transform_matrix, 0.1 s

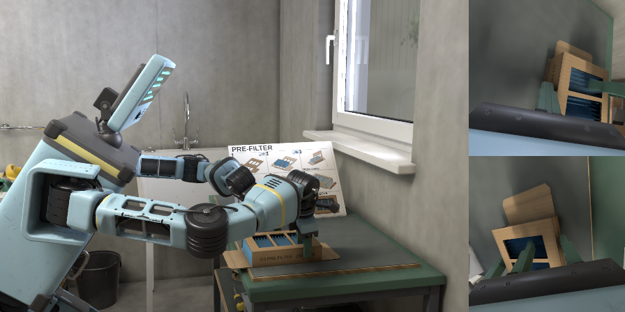R 688 -159 818, 14 31 -94, 4 -95 -31, 49. L 654 -32 813, 57 -17 -80, 4 -97 24, 0. Base. Camera 311 -1313 1294, 15 97 -17, 99 -16 -1
right matrix: 0.989 0.042 0.139 0.688 -0.004 -0.949 0.315 -0.159 0.145 -0.312 -0.939 0.818; gripper: 0.049
left matrix: 0.820 0.040 0.571 0.654 0.167 -0.971 -0.172 -0.032 0.548 0.236 -0.802 0.813; gripper: 0.000
base: 0.000 0.000 0.000

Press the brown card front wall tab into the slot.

right matrix: 0.991 0.040 0.130 0.688 0.001 -0.958 0.288 -0.158 0.136 -0.285 -0.949 0.801; gripper: 0.045
left matrix: 0.821 0.034 0.569 0.654 0.168 -0.968 -0.185 -0.037 0.545 0.247 -0.801 0.811
